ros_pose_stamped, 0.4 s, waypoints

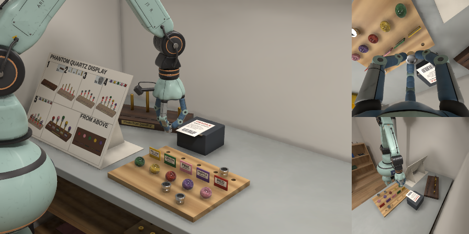R 398 -188 132, -1 0 -100, 94 34 -1, 20, tips 0 -17 145, 19 9 146, -14 8 145. Base. Camera -584 -999 683, 72 58 -38, 63 -78 1
pose: {position: {x: 0.3981, y: -0.1877, z: 0.1323}, orientation: {x: -0.574, y: -0.819, z: 0.003, w: 0.001}}
gripper: {position: 0.0198}
thumb: {thumb_x: 0.0000, thumb_y: -0.0166, thumb_z: 0.1449}
index: {index_x: 0.0193, index_y: 0.0087, index_z: 0.1459}
middle: {middle_x: -0.0136, middle_y: 0.0082, middle_z: 0.1446}
base: {forward: 0.0000, left: 0.0000, turn_left: 0.000}

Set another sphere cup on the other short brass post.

pose: {position: {x: 0.4882, y: -0.1456, z: 0.1293}, orientation: {x: -0.574, y: -0.819, z: 0.001, w: -0.001}}
gripper: {position: 0.0049}
thumb: {thumb_x: 0.0000, thumb_y: -0.0013, thumb_z: 0.1370}
index: {index_x: -0.0053, index_y: -0.0032, index_z: 0.1316}
middle: {middle_x: 0.0071, middle_y: 0.0005, middle_z: 0.1327}
base: {forward: -0.0001, left: 0.0000, turn_left: 0.000}
